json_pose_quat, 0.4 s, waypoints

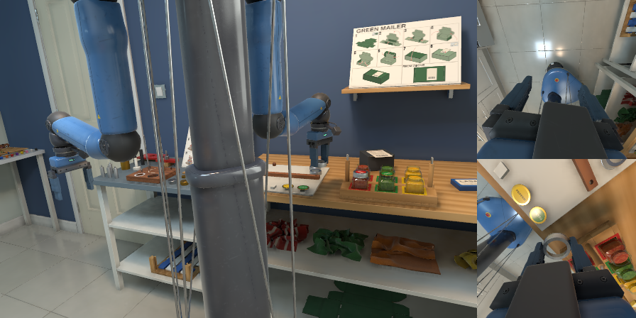R 226 -487 927, 1 0 -100, 30 -95 0, 52. L 345 375 945, 0 0 -100, 52 -86 0, 94. Base. Camera -803 215 1284, 91 -33 -26, -36 -93 -7
{"right": {"position": [0.226, -0.487, 0.927], "rotation": [0.002, -0.988, -0.152, -0.005], "gripper": 0.052}, "left": {"position": [0.345, 0.375, 0.945], "rotation": [0.001, 0.964, 0.267, 0.000], "gripper": 0.094}, "base": [0.000, 0.000, 0.000]}

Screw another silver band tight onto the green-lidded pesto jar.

{"right": {"position": [0.162, -0.518, 0.951], "rotation": [0.002, -0.956, -0.292, -0.003], "gripper": 0.044}}
